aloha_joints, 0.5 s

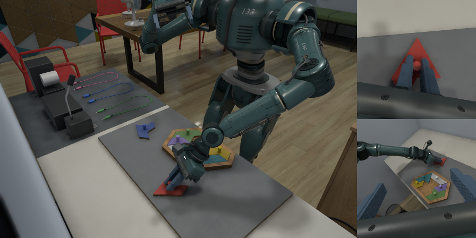R joints 50 34 -10 142 -99 87 31, 355 -79 409, 44 80 -41, 81 -55 -20, 110. L joints 85 40 -118 76 -112 21 36, 638 225 39, 59 -25 -77, -38 -92 0, 13. Torso joints 433. Base. Camera 953 653 653, -52 -63 -57, -76 65 -2
[1.477, 0.692, -2.064, 1.335, -1.963, 0.371, 0.624, 0.12, 0.874, 0.598, -0.182, 2.472, -1.721, 1.516, 0.541, 1.00, 0.433, 0.000, 0.000, 0.000]

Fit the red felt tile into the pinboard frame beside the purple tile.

[1.535, 0.751, -2.004, 1.516, -2.176, 0.560, 0.910, 0.00, 0.847, 0.601, -0.180, 2.480, -1.732, 1.506, 0.528, 1.00, 0.439, 0.000, 0.000, 0.000]
